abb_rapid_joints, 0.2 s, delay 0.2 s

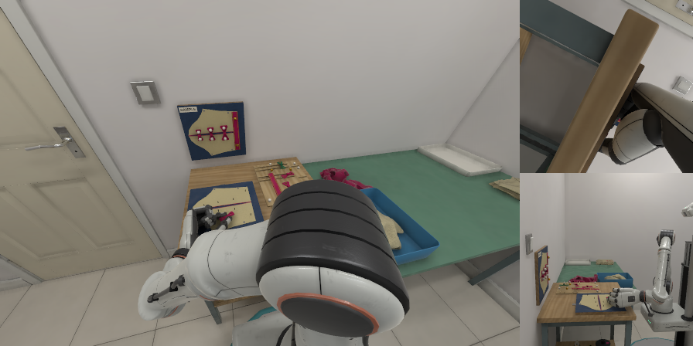R joints -62 5 138 -119 95 32, 466 166 32, 51 -84 -19, 86 52 2, 0, tips 21 51 176, 23 79 179, 9 62 96, -14 58 86, -30 57 77. Torso joints 271. Base. Head -14 37. Camera 25 137 553, 78 -19 -60, -24 -97 0
MoveAbsJ [-62.2,5.1,138.1,-118.9,95.0,31.8], vmax, fine, tool0;
g_MoveTo 0.0;
Set_thumb [20.9,50.6,176.2];
Set_index [23.1,79.3,178.6];
Set_middle [9.3,61.9,96.1];
Set_ring [-13.9,57.6,85.6];
Set_little [-29.8,57.0,77.0];
Set_torso [271.2];
Set_base [0.0,0.0,0.0];
Set_head [-13.6,36.6];

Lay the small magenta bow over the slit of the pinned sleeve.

MoveAbsJ [-62.1,4.3,138.0,-118.4,94.6,31.1], vmax, fine, tool0;
Set_thumb [22.8,59.2,173.4];
Set_index [24.8,68.9,175.3];
Set_middle [9.3,62.0,90.8];
Set_ring [-13.8,59.0,80.6];
Set_little [-30.2,58.6,73.0];
Set_base [0.0,0.1,0.0];
